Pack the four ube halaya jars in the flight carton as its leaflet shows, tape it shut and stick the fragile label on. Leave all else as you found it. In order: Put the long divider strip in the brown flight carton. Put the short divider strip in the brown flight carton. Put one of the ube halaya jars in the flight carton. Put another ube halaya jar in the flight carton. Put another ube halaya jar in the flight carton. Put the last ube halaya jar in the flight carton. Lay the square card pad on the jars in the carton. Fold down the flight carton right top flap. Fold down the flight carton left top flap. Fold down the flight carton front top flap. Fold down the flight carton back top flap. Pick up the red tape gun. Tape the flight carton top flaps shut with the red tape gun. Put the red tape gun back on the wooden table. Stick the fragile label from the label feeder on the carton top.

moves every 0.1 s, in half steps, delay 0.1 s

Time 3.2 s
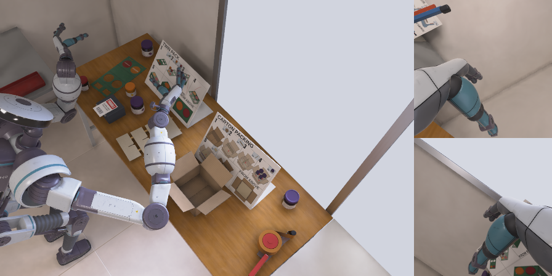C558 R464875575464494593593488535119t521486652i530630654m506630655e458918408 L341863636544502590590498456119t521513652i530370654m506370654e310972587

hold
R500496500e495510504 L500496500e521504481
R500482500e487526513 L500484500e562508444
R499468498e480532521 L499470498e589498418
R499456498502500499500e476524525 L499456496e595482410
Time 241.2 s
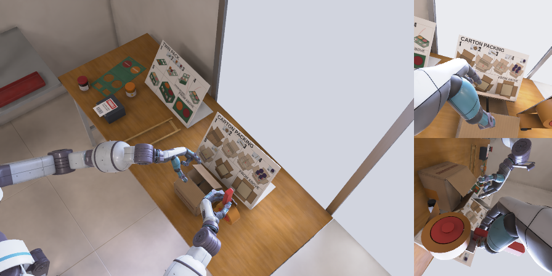C558 R534893417572537558438500578016t522539653i529575654m506575654e448870274 L498910464562567459446500416064t521500653i521385655m508446593e343921476

hold
L506532500499502498500t500498500
L513562500497504497500t500495500i500504500
L508574504496508493500t500492500i500507500e476526491
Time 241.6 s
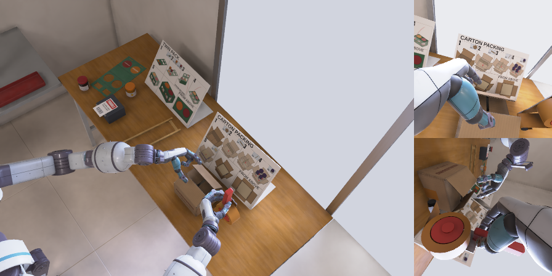C558 R534893417572537558438500578016t522539653i529575654m506575654e448871274 L500918463562565457444499417060t521497653i521387655m508446593e342923474

L497558509494512489500t500490500i500510500e467522502
L488552514492514488500t500489500i500510500e461520511
L486552515487516487500t500502500i500510500e461520515
L489546516486518483500i500510500e462512519
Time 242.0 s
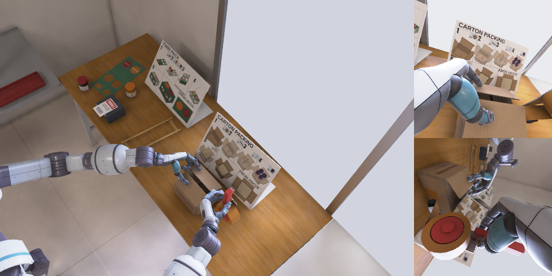C558 R534893417572537558437500578016t522539653i529575654m506575654e448870275 L499925465563558449437500423048t523489653i521397655m508445593e335927476

L487544519487518485500t498497500i500501500m500500499e464508520
L490530514491510490500t497490500i500502500m500501496e477504514
Le487504506
Lt495490499i499502499m500500496
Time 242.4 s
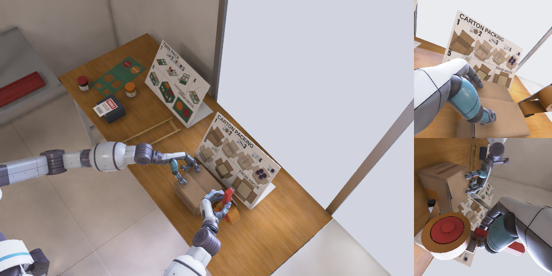C558 R534893417572537558438500578016t522539653i529575654m506575654e448870274 L497930467563550440431500428044t526488654i523400655m508446590e331927479

Li499503499m500500496
Rt499532488 Lt496493499i499504499m500500496
Lt496493500i499505500m500500496
Li499505500m500500496
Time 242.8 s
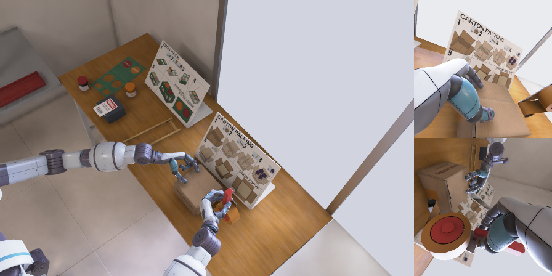C558 R534893417572537558438500578016t522539653i529575654m506575654e448870275 L497930467563549440431500428039t525483653i523402654m508446586e331927479

hold
L498508501503500497500t497494499i499505499m500499497
L498508501506500494500
Lt496494499i499505499
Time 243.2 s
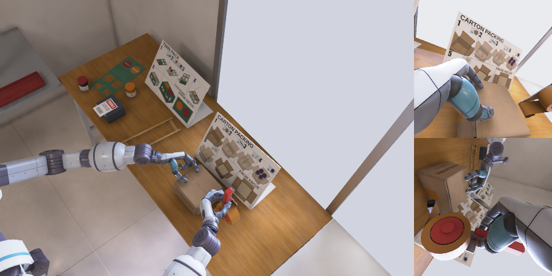C558 R534893417572537558438500578016t522539653i529575654m506575654e448870275 L497930468564549441431503428033t525479653i523406654m508445582e330928478

hold
Li499503500
Lt497499500i500501500m500500501
R497502503 Lt497500500i500499500m500501503
R485512520501498502500 L499508498t497501500m500501504
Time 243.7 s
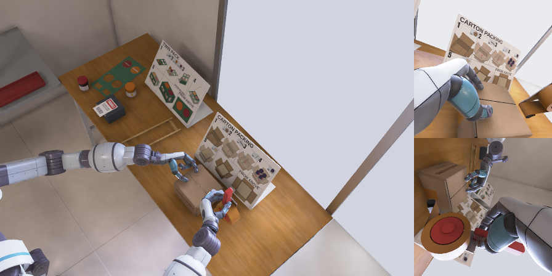C558 R534893417572537558438500578016t522539653i529575654m506575654e448870275 L497930468564549441431504428030t525477653i522408654m508445582e330929478

R473524538504498505500 Li499498500m500501505
R466532549506496506500e504520520 Lm500500504
R468532544508498506500e504522520 Lm500500504
R476520531516498511500e496540512 Li499498501
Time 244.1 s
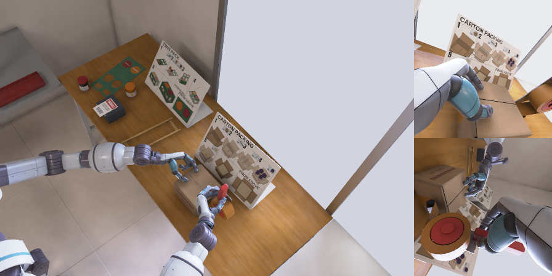C558 R528899426570538561436494577016t521539653i529575654m505576654e449874278 L497930468564549441431504428030t525477653i522407654m508446588e330929478

R487510517525498519500e488556508 Lm500500502
R494506506529500524500 Lt496502500
R496504506530500526500t505531488i500481493m501486494 Lm500500501
R496504508530500526500e473596519 Lm500500501
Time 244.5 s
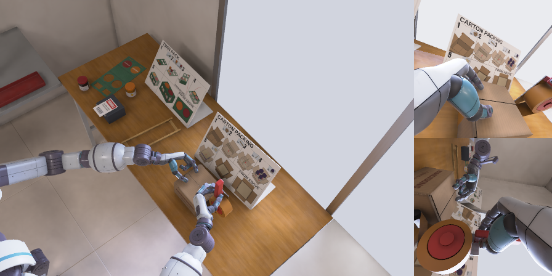C558 R525901429563536569440467572016t514540652i530572654m506580656e446886280 L497930468564549441431504428030t525477653i522407655m508446590e330929478

R496502508531500525500e465612528
R496506506531500525500t512532489i499486494m500482493e459614535 Lm500500501
R497502505530500522500e460604538
R497502505521500514500t517532489i499489495m500480491
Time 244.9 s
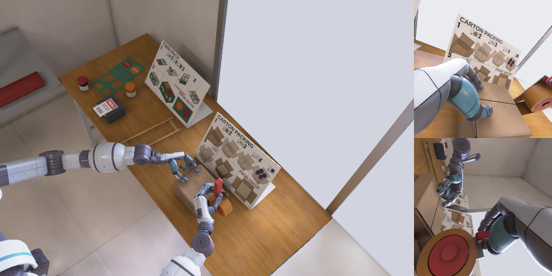C558 R525901430558532575446446565015t508540651i530569653m507582657e439906286 L497930468564549441431504428030t524477653i522407655m508446591e330929478

R497502505t520532489
hold
Rt522533489
R497498503503500501500t523533489m498479490
R495496504494500494500t524533488
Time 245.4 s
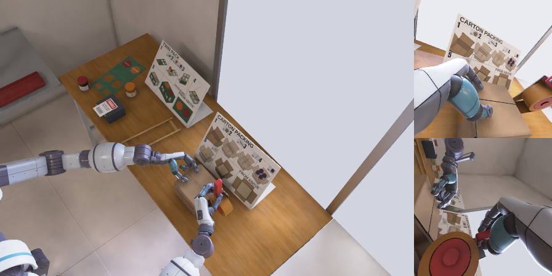C558 R525902430558531576448443563015t508540651i530569653m508582657e438910287 L497930468564549441431504428030t524477653i522407655m508446591e330929478

R494494502482498485500t525533488
R493490498476498478500t526534488
R492492496474498479500
R491492499474500479500t524534487e522434478
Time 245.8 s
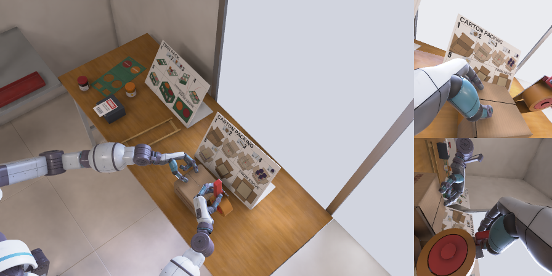C558 R524901429562534570440463571016t514539652i531571653m506580656e442899282 L497930468564549441431504428030t524477653i522407655m508446591e330929478

R493494498477500482500e519438481
R493494498486500490500
R496498499497498499500i498485494m501484492
R496500501512498511500
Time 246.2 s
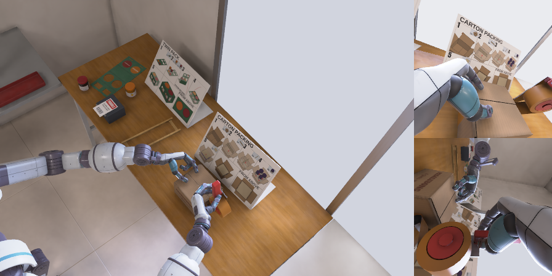C558 R524900428566536566438478575016t518539653i531573654m505578655e445890280 L497930468564549441431504428030t524477653i522407655m508446591e330929478

R498502501523498520500
R497502503530500526500
R497504505531500525500t520534486e473570519
R498504507531500525500
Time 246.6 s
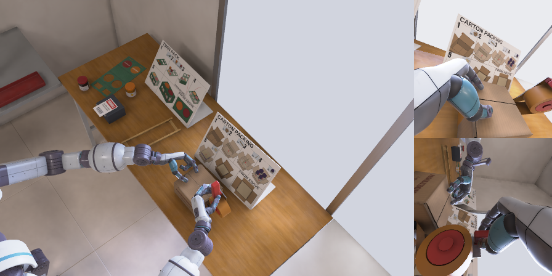C558 R523901428562535571441460571017t515539652i529572653m506580656e441901282 L497930468564549441431504428030t524477653i522407655m508446591e330929478

R497504505531500525500t524534486m500480490
R496504506523500518500t525535486i500488495
hold
Rm499480491
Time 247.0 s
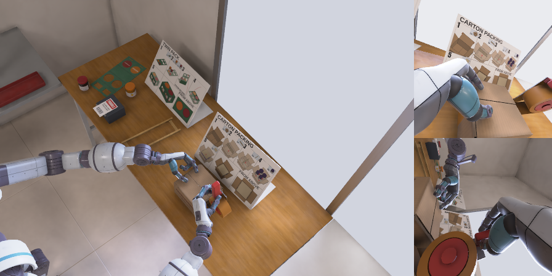C558 R523902428558531575447444564017t511538652i529570653m508582656e437909284 L497930468564549441431504428030t524477653i522407655m508446591e330928478

R496498506
R496498506506498504500
R493496504495498497500m498478489
R492494502486498488500
R491490499479498482500
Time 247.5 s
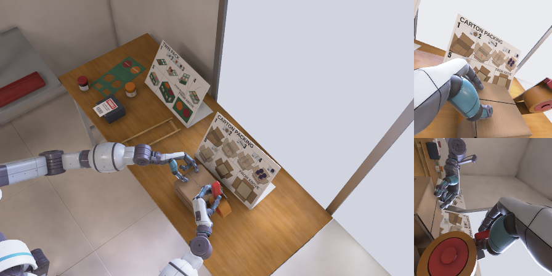C558 R523902428559533574445450567017t512538652i530570653m506581656e439904283 L497930468564549441431504428030t524477653i522407655m508446591e330928478

R491492499479498482500
R493492498477500482500m501481490
R494494500477500482500
R494494500488498489500
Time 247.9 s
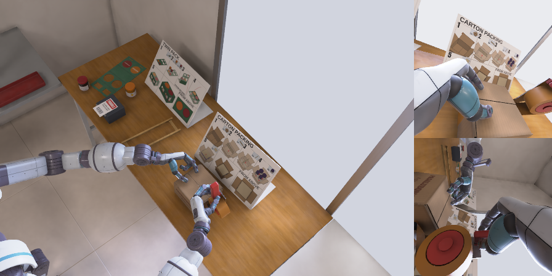C558 R523901427565536567439473574017t519538653i530573654m504578655e443892278 L497930468564549441431504428030t524477653i522407655m508446591e330928478

R494498500500498500500t518535486i499484494m502484492
R496500501513500513500
R497500503524500522500
R497504503530498526500e476570516
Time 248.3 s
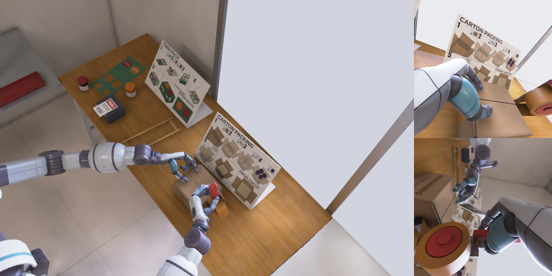C558 R522900427564536568439469573018t520538653i530573654m506579655e442895278 L497930468564549441431504428030t524477653i522407655m508446591e330928478

R497504503532498527500
R497504505532500527500i499485494m500480491
R496504508531500525500
R496502506523500518500
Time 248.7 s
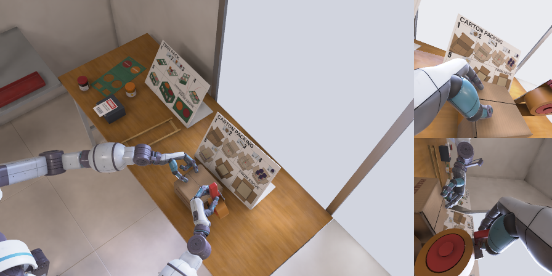C558 R522901427559533574445450567019t515538652i529572654m506582656e437907282 L497930468564549441431504428030t524477653i522407655m508446591e330929478

R496502506i500487495m500479490
hold
hold
R499496511496498495500
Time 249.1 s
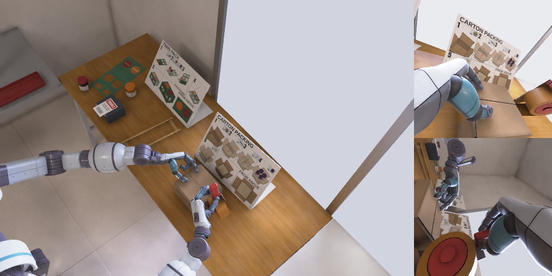C558 R522902426558532575447445565019t513538652i530572654m506583656e436910282 L497930468564549441431504428030t524477653i522407655m508446591e330929478

R504494513485498486500
R508490512480498483500m500477489
R506492511479498482500
R506492511479498482500
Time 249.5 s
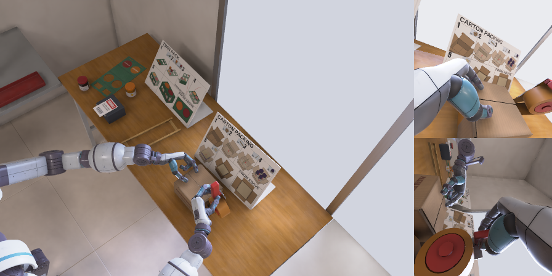C558 R524901428563535570440464572018t519537653i530572654m506580655e441900282 L497930468564549441431504428030t524477653i522407655m508446591e330929478

R506494511479498482500
R507496508486500490500e515466501
R504496507498500501500i499485494m500484491e506490504
R502498506513500513500e493526511
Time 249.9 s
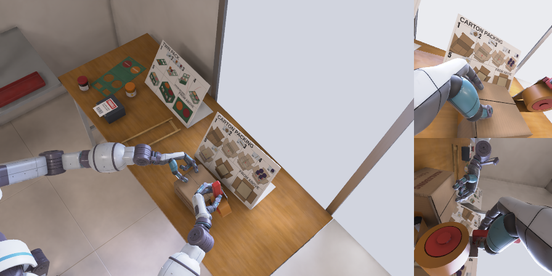C558 R525901429566537566438478575017t523537653i530573654m506577654e445892282 L497930468564549441431504428030t524477653i522407655m508446591e330929478

R501500504525498519500
R497504505531498524500e476568518
R497504505531500525500
R498504507532500527500
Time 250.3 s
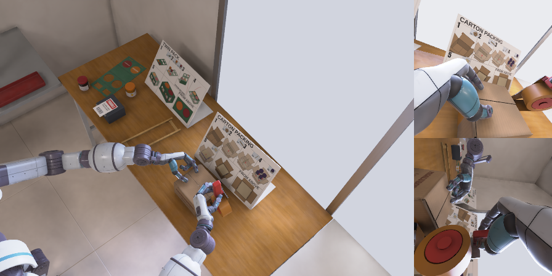C558 R525901429562535571441461571019t519537653i530573654m505580655e442902284 L497930468564549441431504428030t524477653i522407655m508446591e330929478

R496504508531500525500
R496504508525500519500i499487495m501479490
Rm501479491
R496498506508498506500
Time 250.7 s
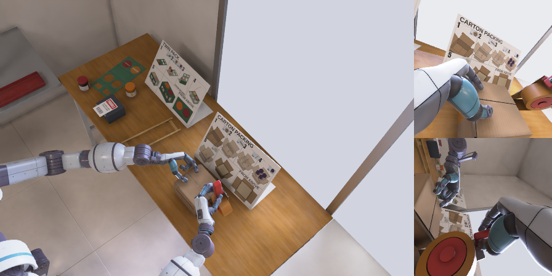C558 R526902430558531575447445564019t514537652i529571653m506583656e438910288 L497930468564549441431504428030t524477653i522407655m508446591e330929478

hold
R494496506506498504500i500488496m500476489
R496496506497498497500
R497494505487498487500e516466491
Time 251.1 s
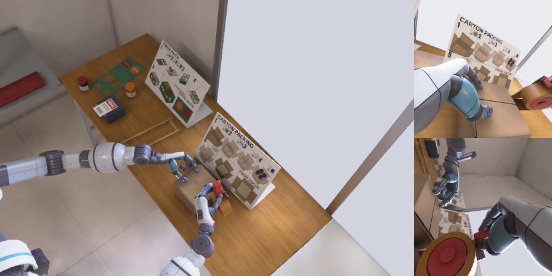C558 R525902430558532575447446565019t514537652i529572654m506583656e439909287 L497930468564549441431504428030t524477653i522407655m508446591e330929478

R499492503482498483500
R498492501480498483500
R498492501480500483500i499487494m501480490
R498492501479500482500
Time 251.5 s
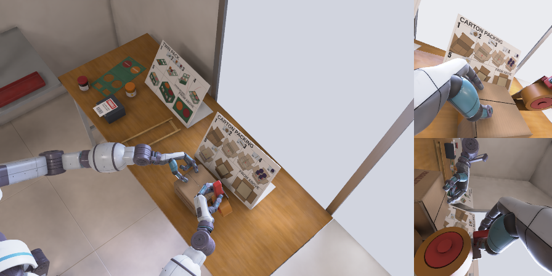C558 R526901429563535569440465572019t521537653i530573654m505579655e443897283 L497930468564549441431504428030t524477653i522407655m508446591e330929478

R498492494479498482500
R500492487478498484500e513448483
R501494479478500484500t514535486i500484494m501485492e510448478
R502492474480500483500e505456477
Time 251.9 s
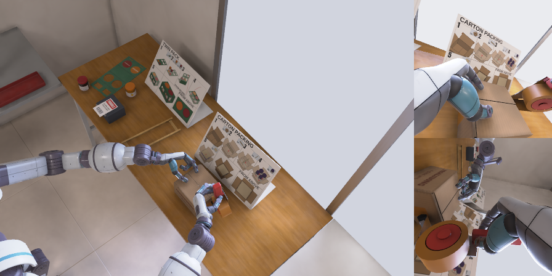C558 R526900427568537563437487576016t528538653i529575654m505575653e446886280 L497930468564549441431504428030t524477653i522407655m508446591e330929478

R500496481t508533487i500481493m501488494e501476485
R498496494497498499500e500492494
Rt501531488i499479492
hold
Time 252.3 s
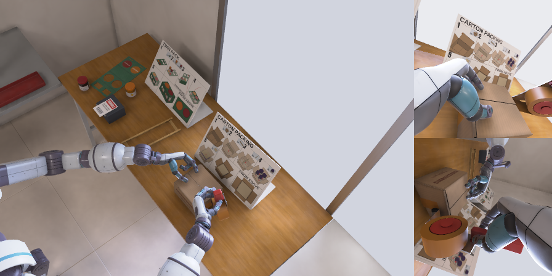C558 R526899424571537560436498577014t534540653i530576655m505572652e447882277 L497930468564549441431504428030t524477653i522407655m508446591e330929478

R502498499t500531488
R508496491
R515492482500500500500t499531488
R518490479499500498500
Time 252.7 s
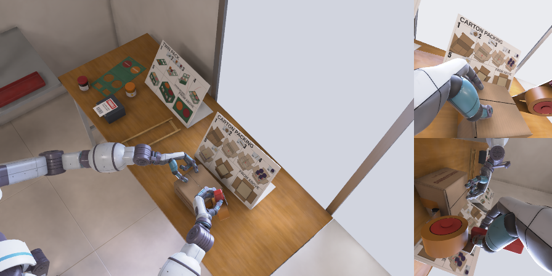C558 R527899423570538560436498577014t533540653i529576654m505572652e446882277 L497930468564549441431504428030t524477653i522407655m508446591e330929478

R520490479499500498500t496531488m502492496
R518492479497500499500
R518490479t493531488
R512492486
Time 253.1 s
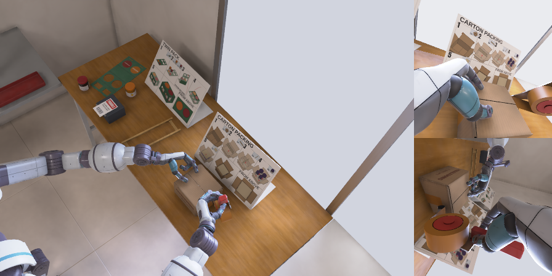C558 R531897418571538560436500577013t534540653i529576654m506570651e446882276 L497930468564549441431504428030t524477653i522407655m508446591e330929478

Rt492531488
hold
Rt491531488
Rt490531488m500493497
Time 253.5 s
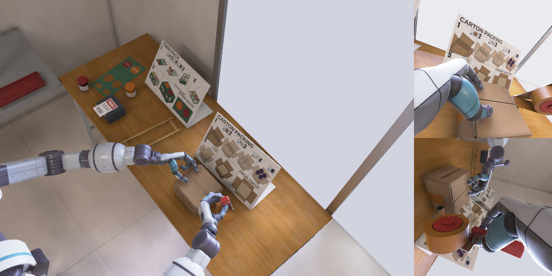C558 R532897417571538560436500577013t533540653i529576654m506571651e446882276 L497930468564549441431504428030t524477653i522407655m508446591e330929478

hold
R503498501497496499500t489531488m500493497 L500492500t497503501i499498500
R504498505494488502500 L502464499t497505501i499496500m500500501
R507496508492484502500t489532487e514496529 L506432494501502502500t497507500i499493500m500500502
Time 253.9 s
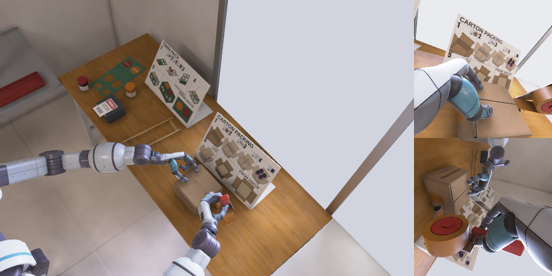C558 R533897417570538561434501575014t530539653i529576654m506572652e447882277 L497928468564549441431504428031t524478653i522406655m508446591e330928479

R507496508491482505500 L514410485501506502500t499506500i500494500
R506496506491482505500 L521396481501506502500t499504500
R506496506491482505500t490532487 L524392475499506503500t500502500e545446517
R508496506489482504500 L524392475497508503500
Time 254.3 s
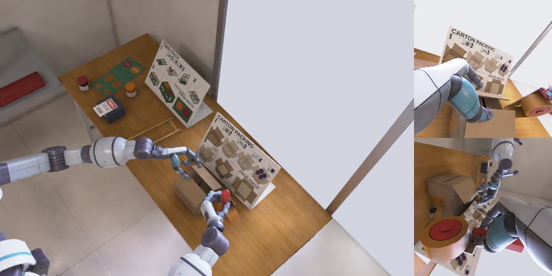C558 R533897419559544567425502566015t528539653i529576654m505574653e450882285 L500910464562550439429503430042t521485654i522399655m508446593e338919481

R507496508489482504500 L524392477499508503500
R506496511490484503500t490532487 L525398475499508503500
R505496509491484505500 L528406470499506503500
R506496504492486502500 L533422466499504503500e550446492
